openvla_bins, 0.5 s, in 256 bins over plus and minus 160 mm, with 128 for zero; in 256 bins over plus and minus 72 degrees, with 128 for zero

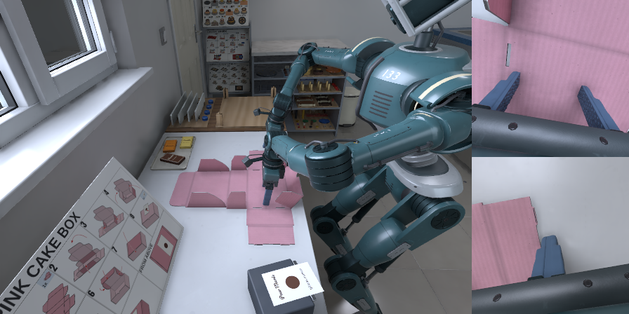R 132 -52 1216, -26 81 53, 3 -54 84, 0. L 104 124 955, -10 83 55, 6 -54 84, 85. Base. Camera 641, -4 -84 -54

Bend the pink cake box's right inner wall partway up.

128 139 124 128 128 128 0 128 128 128 128 128 128 198 128 128 128
